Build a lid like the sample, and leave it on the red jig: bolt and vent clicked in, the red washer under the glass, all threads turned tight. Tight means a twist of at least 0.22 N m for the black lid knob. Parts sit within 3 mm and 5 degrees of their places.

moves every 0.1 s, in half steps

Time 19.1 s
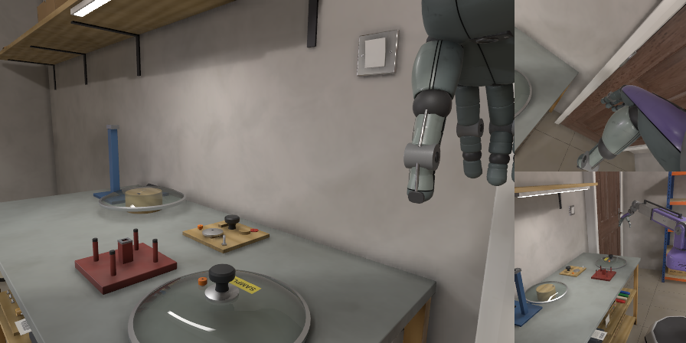C509 R538511310500600500577500563093t515490622i521603619m504605623r487605619l472601598e494465288

R498498499
E508510
E527532
E547556
E556567
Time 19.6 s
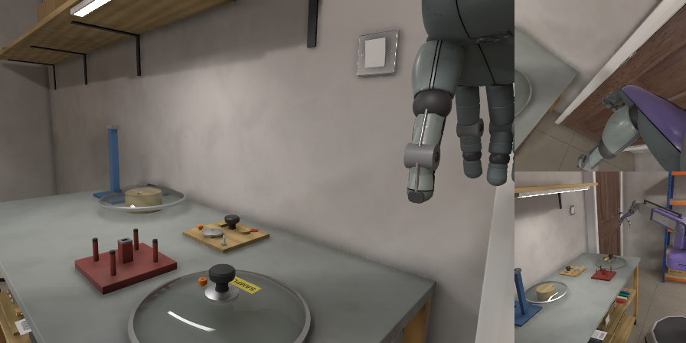C509 R538511309500600500577500563093t515490622i521603619m504605623r487605619l472601598e494465288

E546555
hold
hold
hold
hold
hold
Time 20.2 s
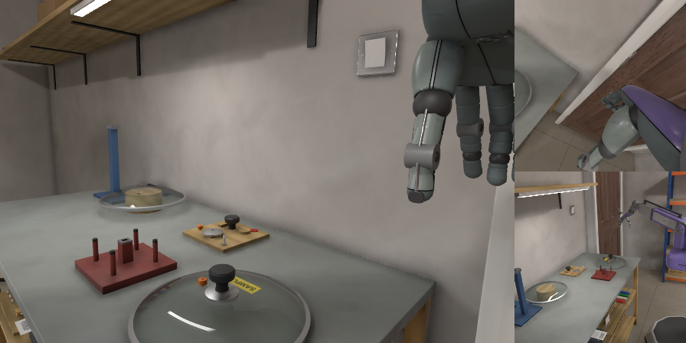C509 R538511309500600500577500563093t515490622i521603619m504605623r487605619l472601598e494465288

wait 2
Rm500499500
Ri498500500m500485501r500493502l500498501
Ri496500500m500461494r500464501l501481507
Ri495500500m501442477r501442485l504457503
Rm502448466r503439464l509440482
Rm502470470r504461461l509451468
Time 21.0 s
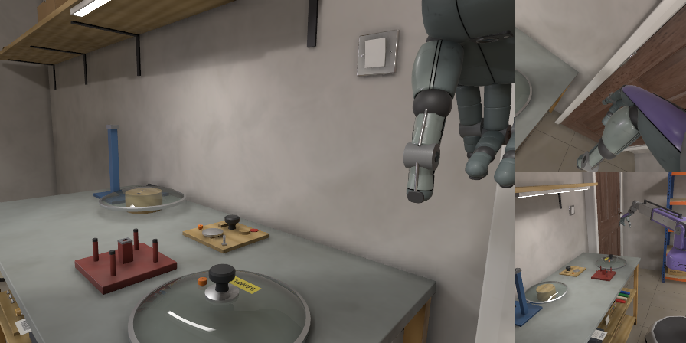C509 R538511309500600500577500563071t515490622i517603619m505548605r488548608l475559602e494465288

Ri499500500r503483472l507474470
Rm501497493l503492483
Rr500499495
R500504500
R500518500r500500498l501500499e500520500
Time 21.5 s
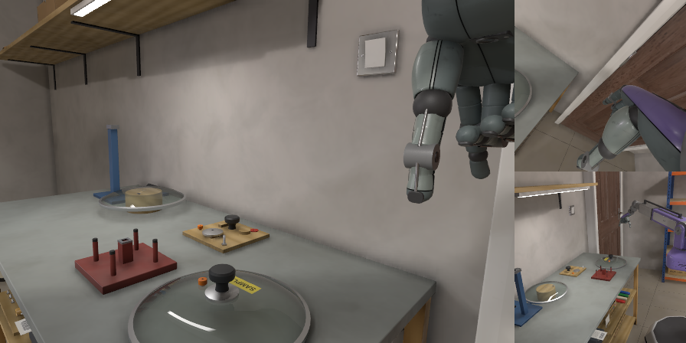C509 R538511309500600500577500563065t515490622i516603619m506536587r491532579l481532571e494465288

R497534500e499536501
R497548500e497550500
R499552499e500554500
R500552500e500554500
R499544499e500546500
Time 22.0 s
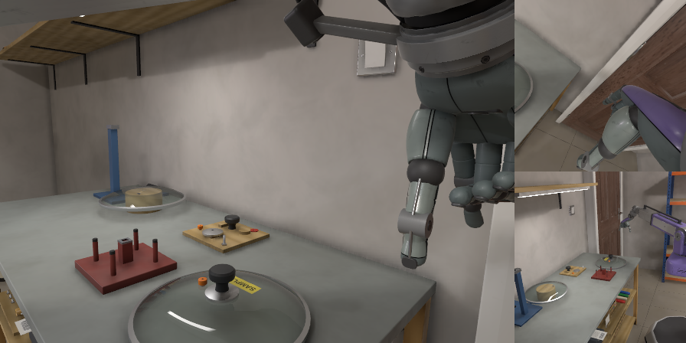C509 R538524309500600500577500563065t515490622i516603619m506536587r491532579l482532571e494477288

R497528500e500532500
R499512499
hold
hold
hold
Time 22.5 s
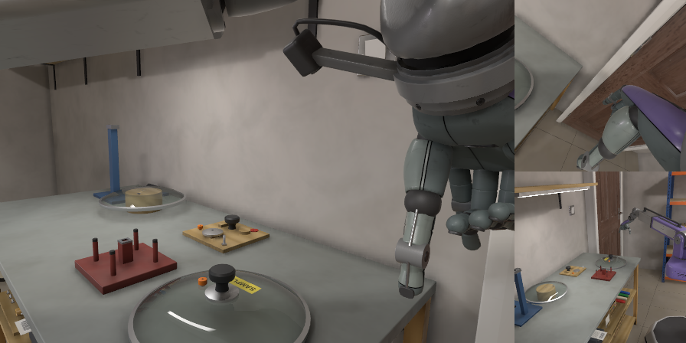C509 R538527309500600500577500563065t515490622i516603619m506536587r491532579l482532571e494481288

hold
R489498523t500503500i500498501
R477498547t500506500i500495502
R466504573t500509500i500492502
R460510587t500510500i499491502
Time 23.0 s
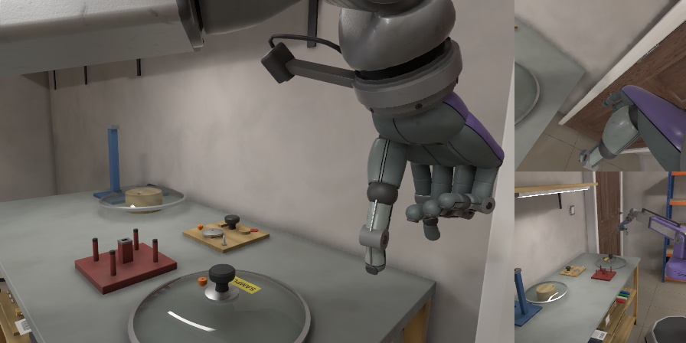C509 R534528320500600500577500563054t515497622i516597621m506536587r491532579l482532571e491482295

R456516597t500510498i499491499
R453518600t500511491i500491495
R455520598t500511487i500491490
R453522600t501509488i501491487
R455522598t501509491i501490489
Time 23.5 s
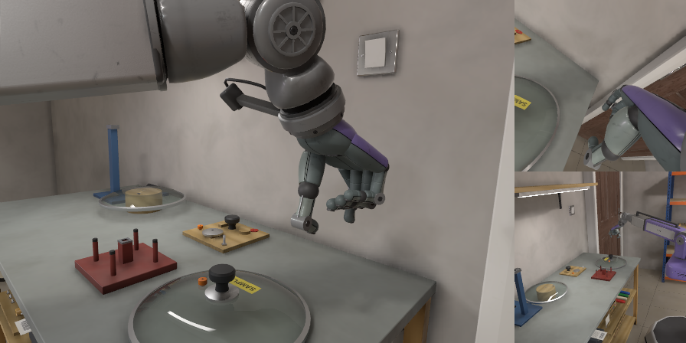C509 R522533346500600499578500563030t516514609i515582610m506536587r491532579l482532571e480486316

R453522600t501509494i501490493
R453524600t501510496i501490497
R455524598t501510498i501491499
R456524597t501508499i501495500
R455524598t501502500i501495500
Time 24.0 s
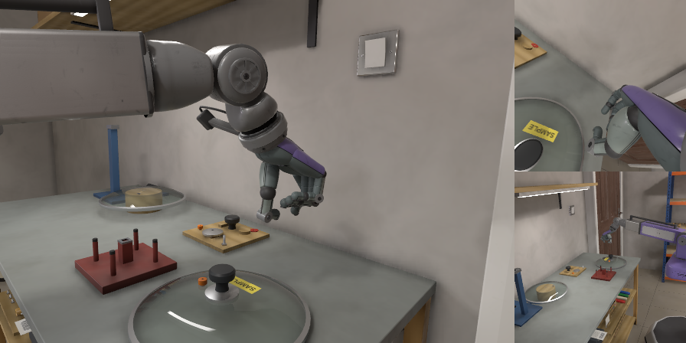C509 R511540371500600499577500563010t517528604i518569605m507536587r491532579l482532571e470491337

R453526600i500496500
R455526598t500500499
R455526598t500503500i500498500
R456526597t500501499i501497499
R456528597t500507498i501491496m500499497r500499496l501500498
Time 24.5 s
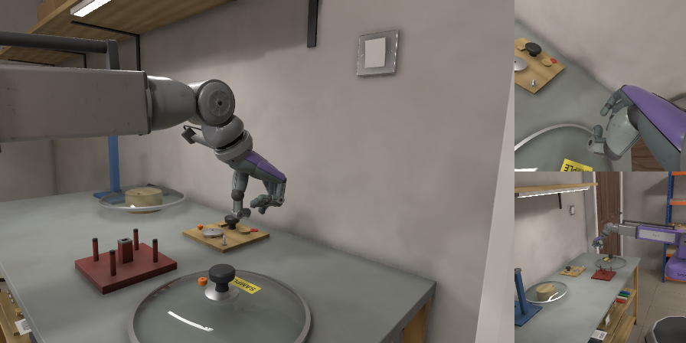C509 R499547397500600499578500563006t518529604i518564605m507536587r491532579l482532571e461497359

R456528597t500502500i500500499m499500500r500500499l501500500
R456528597i500503501m500500501
R455528595i499505502l500500501
R453528597
R456528594
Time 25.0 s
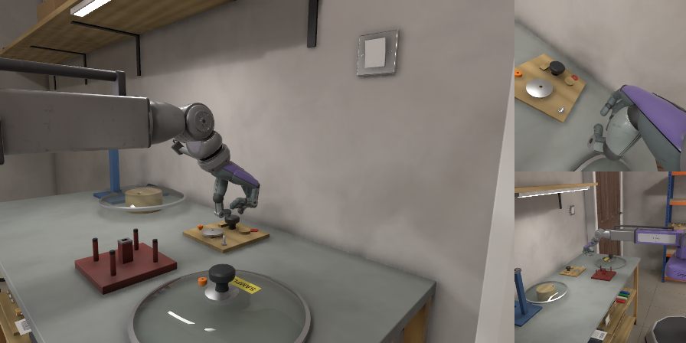C509 R488555422500600499577500563004t518531604i518565605m507536587r491532578l482532570e453504381

R459528588
R463526581
R470518563
R481514543
R492510520
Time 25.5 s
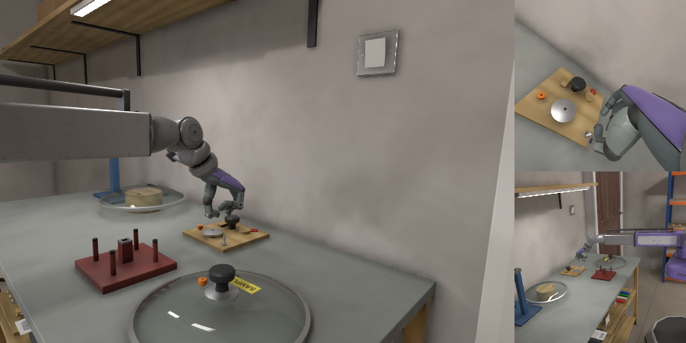C509 R481561439500600499577500563004t518531604i518565605m507536587r491532578l482532570e447509398

R502510507
R504506499
R504504496
hold
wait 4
R500494497
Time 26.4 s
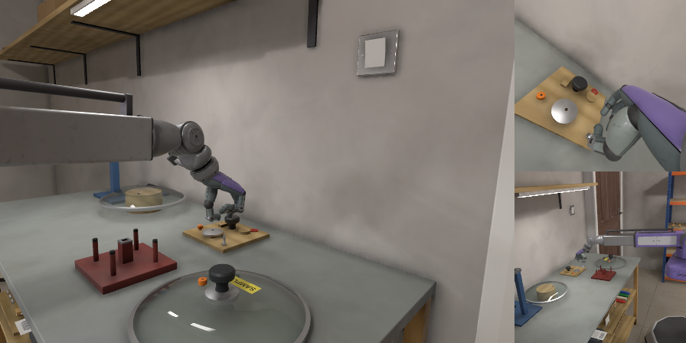C509 R481563439500600500577500563004t518531604i518565605m507536587r491532578l482532570e447511398

hold
hold
hold
R503508486
R505516474
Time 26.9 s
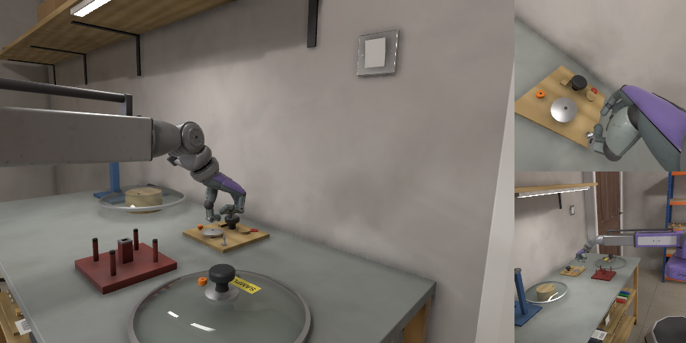C509 R482563438500600500577500563004t518531604i518565605m507536587r491532578l482532570e447511398

R505520469
R505516472
R504508482
hold
hold
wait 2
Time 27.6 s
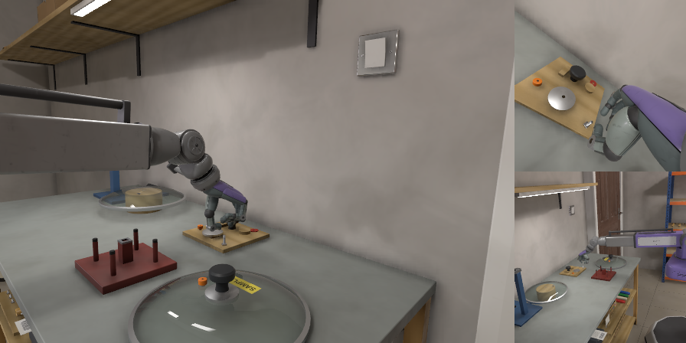C509 R483566434500600500577500563004t518531604i518565605m507536587r491532578l482532570e448514393

hold
hold
R499500499500510500500
R500500500500520500500
R500502500501532499500
R500506500501538499500
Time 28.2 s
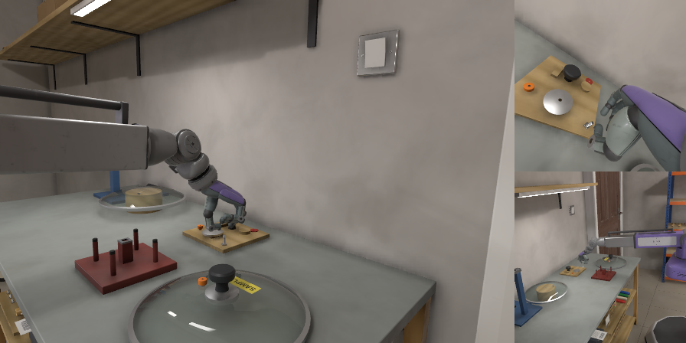C509 R483567434500600500587500550004t518531604i518565605m507536587r491532578l482532570e446515396

R499510501500542500500
R499514501500540500500
R500520500500530500500
R500524500500520500500
R499528499
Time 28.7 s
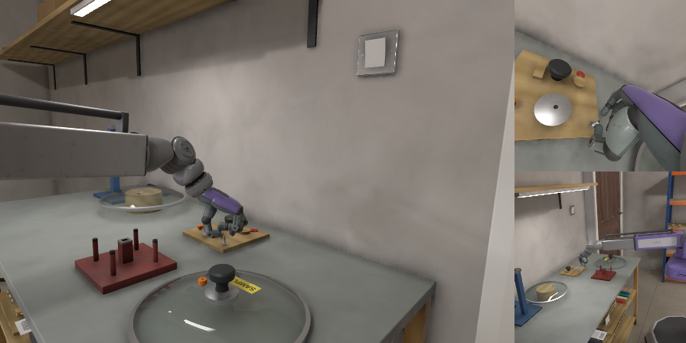C509 R483572435500600500597500525004t518531604i518565605m507536587r491532578l482532570e443519403

R500530497
R500524497
R500516497
R500508497
R500506497
